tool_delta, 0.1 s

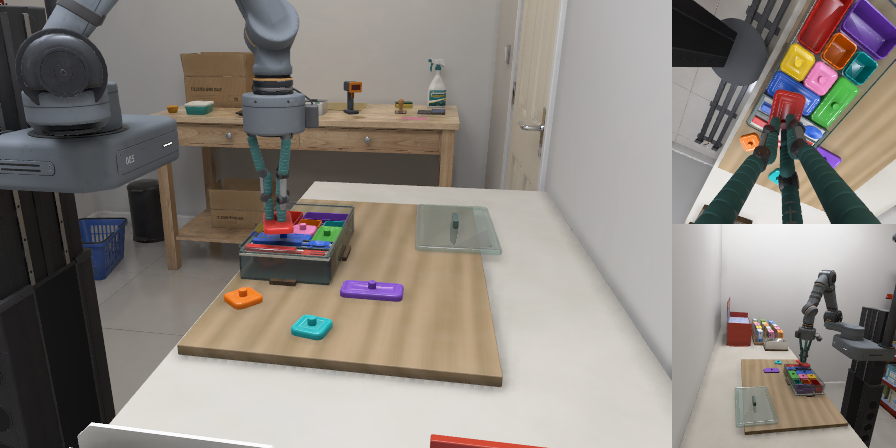R -100 290 904, 0 100 -1, 44 1 90, 11. Base. Camera 409, 0 33 95, 100 0 0

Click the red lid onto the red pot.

R520548501499501512489 B500500500
